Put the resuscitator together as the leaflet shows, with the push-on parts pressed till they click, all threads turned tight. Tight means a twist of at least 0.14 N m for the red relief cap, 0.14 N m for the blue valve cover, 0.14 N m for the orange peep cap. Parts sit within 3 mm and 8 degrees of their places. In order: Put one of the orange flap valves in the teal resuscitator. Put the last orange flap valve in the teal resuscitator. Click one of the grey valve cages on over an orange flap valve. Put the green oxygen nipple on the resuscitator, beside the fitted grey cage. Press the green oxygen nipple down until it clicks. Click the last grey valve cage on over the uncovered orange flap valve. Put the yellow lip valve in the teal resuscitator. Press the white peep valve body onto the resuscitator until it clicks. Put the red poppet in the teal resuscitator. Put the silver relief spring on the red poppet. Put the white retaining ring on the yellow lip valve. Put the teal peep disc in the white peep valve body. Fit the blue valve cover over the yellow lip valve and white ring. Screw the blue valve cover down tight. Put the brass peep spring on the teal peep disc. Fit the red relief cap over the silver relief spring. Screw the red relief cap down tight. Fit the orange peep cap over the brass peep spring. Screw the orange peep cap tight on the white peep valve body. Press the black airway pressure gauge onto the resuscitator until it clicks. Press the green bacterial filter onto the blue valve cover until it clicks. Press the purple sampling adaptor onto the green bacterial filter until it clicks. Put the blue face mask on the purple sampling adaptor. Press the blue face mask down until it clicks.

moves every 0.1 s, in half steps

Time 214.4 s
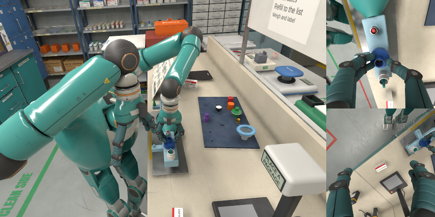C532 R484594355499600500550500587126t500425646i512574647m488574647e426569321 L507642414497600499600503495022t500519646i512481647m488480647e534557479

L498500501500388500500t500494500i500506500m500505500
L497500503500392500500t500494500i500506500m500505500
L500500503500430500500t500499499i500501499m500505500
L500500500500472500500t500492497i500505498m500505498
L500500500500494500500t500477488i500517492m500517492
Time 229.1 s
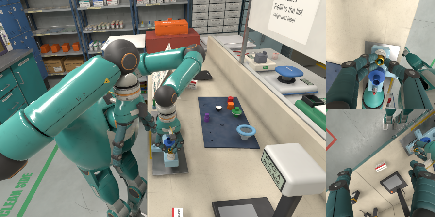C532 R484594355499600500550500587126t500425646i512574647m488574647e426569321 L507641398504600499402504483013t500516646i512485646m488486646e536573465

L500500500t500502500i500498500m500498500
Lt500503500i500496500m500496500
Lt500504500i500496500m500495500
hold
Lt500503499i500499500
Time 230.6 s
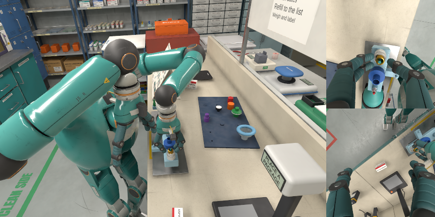C532 R484594355499600500550500587126t500425646i512574647m488574647e426569321 L507641398504600499402503482029t500524646i512477646m488477647e536573466

L500486500500498503500
L505472506501498504500
L524464529502492506500
L545468559501484504500t500504500i500496501m500496500
L559478578500478503500t500505500
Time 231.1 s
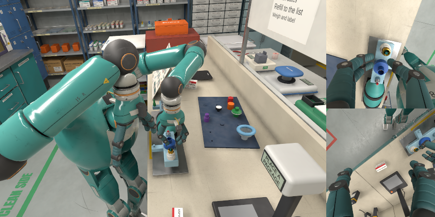C532 R484594355499600501550500587126t500425646i512574647m488574647e426569321 L510635402501600499403500477030t500524646i512477646m488477647e538571474

L565490586501478502500i500496500
L567498588501476502500
L567502588502476499500e507498600
L567504588502476499500e500498598
L567504588500476500500e495502598
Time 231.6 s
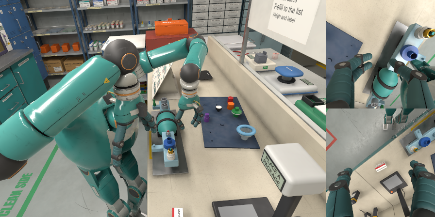C532 R484594355499600501550500587126t500425646i512574647m488574647e426569321 L529633428500600499411500455038t500528646i512473646m488473647e541570501

L567508588501476502500e489506594
L565508586503478500500
L565508586502478499500
L567512588500476500500
L565512586500476500500
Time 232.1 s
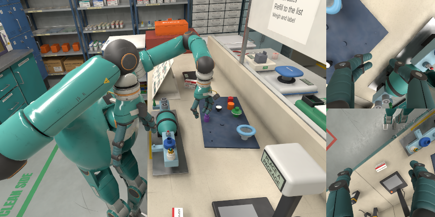C532 R484594355499600501550500587126t500425646i512574647m488574647e426569321 L546636451500600499423499437039t500529646i512473646m488473647e536573525

L567512588502476499500
L565512586502476499500
L565514586500476500500e472500548
L565516586500476500500
L567514585502478499500
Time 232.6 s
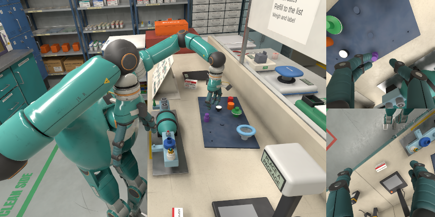C532 R484594355499600501550500587126t500425646i512574647m488574647e426569321 L564639475499600499439499421039t500529646i512473646m488473647e529574541

L567514588502476499500
L564518585500476500500
L565518586500476500500
L565518586502478499500
L565520586502478499500
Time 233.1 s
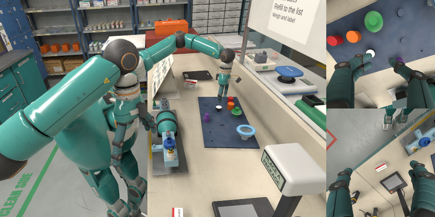C532 R484594355499600500550500587126t500425646i512574647m488574647e426569321 L581644499499600499457499410039t500529646i512473646m488473647e525577547

L564522585502478499500
L567522585502476499500e508506491
L564522582502476499500e516512485
L557520572500480497500e516514485
L546524563500484500500e516518482
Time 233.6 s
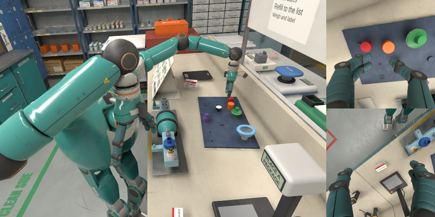C532 R484594355499600500550500587126t500425646i512574647m488574647e426569321 L598650521499600500477499403039t500529646i512473646m488473647e528580544

L535518546502488499500e517518483
L521518529502492499500
L514510517
L508508509500498500500
L503506503500498500500
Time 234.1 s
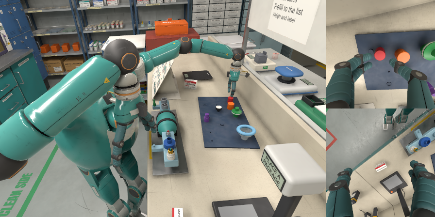C532 R484594355499600500550500587126t500425646i512574647m488574647e426569321 L603653529500600500484500401039t500529646i512473646m488473647e531584541

hold
L500500500
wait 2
L500510500
L500520500
L500534500
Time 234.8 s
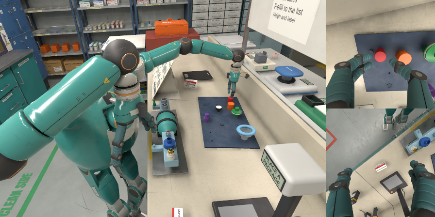C532 R484594355499600500550500587126t500425646i512574647m488574647e426569321 L604655529500600500484500401039t500529646i512473646m488473647e531585541

L500540500t500495500i500504500m500505500
L499536498i500505500m500506500
L500524500t500494500m500506500
L500512500t500494500i500505500m500506500
Lt500495500i500505500m500506500
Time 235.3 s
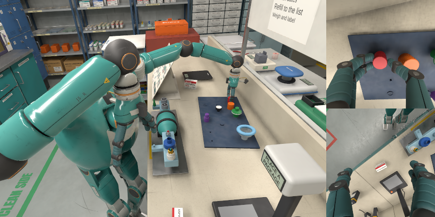C532 R484594355499600500550500587126t500425646i512574647m488574647e426569321 L604663529500600500484500401027t500522646i512478646m488479647e532588541

Lt500499499i500505500m500501499
Lt500497499i500501500m500503499
Lt500491497i500504499m500507498
Lt500486495i500507497m500510497
Lt500489497i500506498m500508498
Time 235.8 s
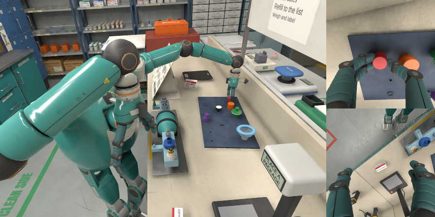C532 R484594355499600500550500587126t500425646i512574647m488574647e426569321 L604663529500600500484500401024t500521646i512480647m488481647e532588541

Lt500490497i500507498m500509497
L500498500
L500486500
L497468497t500489496
L482448481
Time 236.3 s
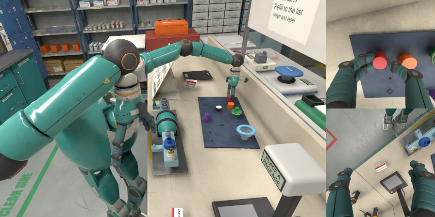C532 R484594355499600500550500587126t500425646i512574647m488574647e426569321 L604661529500600500484500401023t500520645i512480647m488481647e531586541

L461438462i500508497m500510497
L442444444
L429456432
L424466426t500487495i500509497m500511496
L422468424m500512496
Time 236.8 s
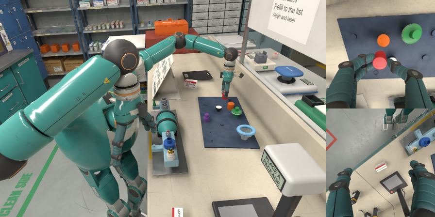C532 R484594355499600500550500587126t500425646i512574647m488574647e426569321 L588647514501600500484500401023t500520645i512480646m488481647e523578549

L422472424
L422474424
L421476422
L421478422e501484494
L419480424
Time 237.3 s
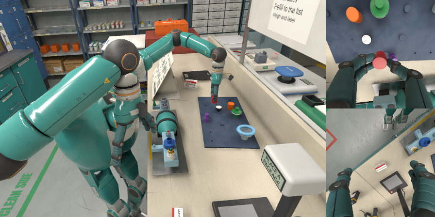C532 R484594355499600500550500587126t500425646i512574647m488574647e426569321 L567640493500600500484500401023t500520645i512480646m488481647e521574550

L421480422
L421486422
L421482422500500500500
L421482422
L421484422e532488451
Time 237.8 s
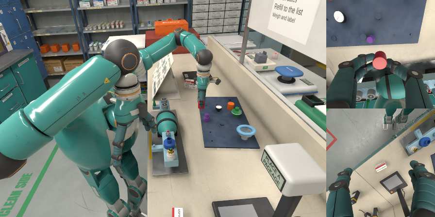C532 R484594355499600500550500587126t500425646i512574647m488574647e426568322 L546635472501600500484500401022t500520645i512480646m488481647e526572543

L421486422e533482442
L420488421
L421484422
L419490424
L421492422
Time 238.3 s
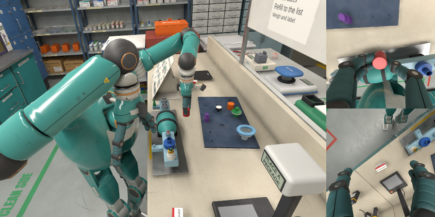C532 R484594355499600500550500587126t500425646i512574647m488574647e426569321 L525632451501600500484500401022t500520645i512480646m488481647e535568524

L421494422e520480398
L429496429
L438498440
L455504457
L470504470
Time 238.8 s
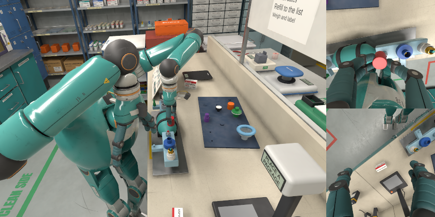C532 R484594355499600500550500587126t500425646i512574647m488574647e426569321 L508631433500600500484500401022t500520645i512480646m488481647e539565500

L483506483
L492506491
L497506497500498500500
hold
hold
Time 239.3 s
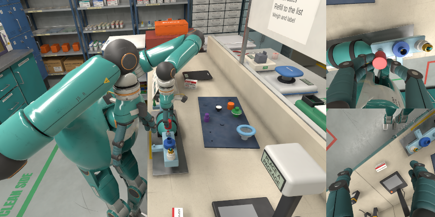C532 R484594355499600500550500587126t500425646i512574647m488574647e426569321 L505633430500600500485500401022t500520645i512480646m488481647e539565496

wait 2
L498506501
L498514501501500502500
L500520500
L502520499501500502500
L500518500
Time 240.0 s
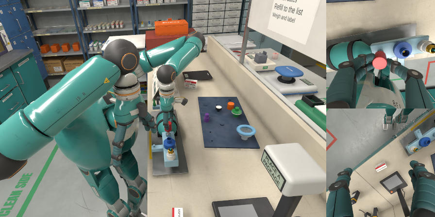C532 R484594355499600500550500587126t500425646i512574647m488574647e426569321 L505636431499600501485501401022t500520645i512480646m488481647e540567495

L499518498
L499516498
L500516500
L501516502
L500516500e502502499
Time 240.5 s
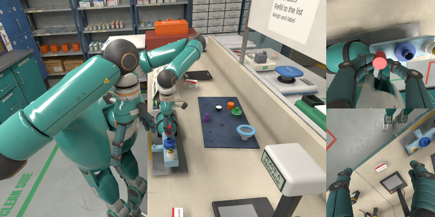C532 R484594355499600500550500587126t500425646i512574647m488574647e426569321 L505641430499600501485501401022t500520645i512480646m488481647e541570494

L500514500e500500497
L500512500
hold
L500502500
hold
hold
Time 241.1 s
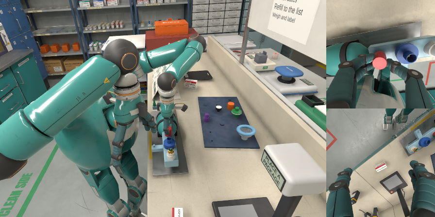C532 R484594355499600500550500587126t500425646i512574647m488574647e426569321 L505643430499600501485501401022t500520645i512480646m488481647e541570494

L498502501500546500500
L498502501500592500500
L498502501501610502500
L498502501501610502500e503510495
L498502501500610500500
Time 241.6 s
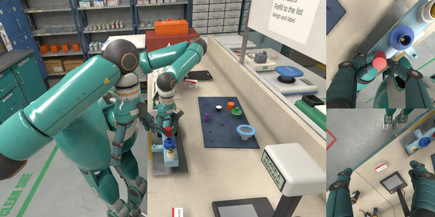C532 R484594355499600500550500587126t500425646i512574647m488574647e426569321 L505643431500600502423501436022t500520645i512480646m488481647e542573493

L498502501500612500500
L500502503500612500500
L501502502500610500500t500488496i500510497e503510503
L501502502500610500500
L501502502500612500500
